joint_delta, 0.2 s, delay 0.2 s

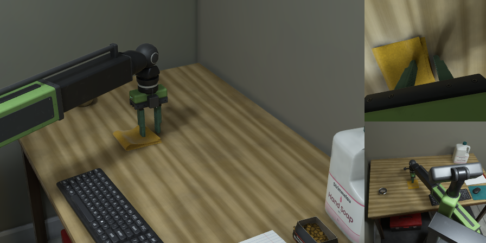R joints -64 245 1 -90 -67, 380 685 16, 0 0 -100, 77 64 0, 41. Torso joints 446. Camera 886 -944 948, -21 86 -47, 97 23 -1

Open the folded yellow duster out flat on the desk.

R512507499501488499 T499
